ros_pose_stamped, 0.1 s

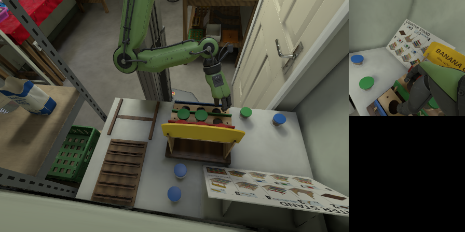R 359 -330 171, 12 12 -99, 54 -84 -4, 56, tips 15 11 125, 23 82 125, 7 82 126, -10 40 66. Base. Camera 336 -775 741, -21 48 -85, 95 31 -6
pose: {position: {x: 0.3588, y: -0.3304, z: 0.1710}, orientation: {x: -0.957, y: -0.277, z: -0.072, w: 0.041}}
gripper: {position: 0.0564}
thumb: {thumb_x: 0.0149, thumb_y: 0.0107, thumb_z: 0.1246}
index: {index_x: 0.0233, index_y: 0.0820, index_z: 0.1252}
middle: {middle_x: 0.0065, middle_y: 0.0822, middle_z: 0.1255}
ring: {ring_x: -0.0098, ring_y: 0.0402, ring_z: 0.0659}
base: {forward: 0.0000, left: 0.0000, turn_left: 0.000}

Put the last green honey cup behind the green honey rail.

pose: {position: {x: 0.3752, y: -0.3208, z: 0.1628}, orientation: {x: -0.940, y: -0.331, z: -0.069, w: 0.040}}
gripper: {position: 0.0567}
thumb: {thumb_x: 0.0147, thumb_y: 0.0108, thumb_z: 0.1246}
middle: {middle_x: 0.0065, middle_y: 0.0830, middle_z: 0.1255}
ring: {ring_x: -0.0098, ring_y: 0.0406, ring_z: 0.0652}
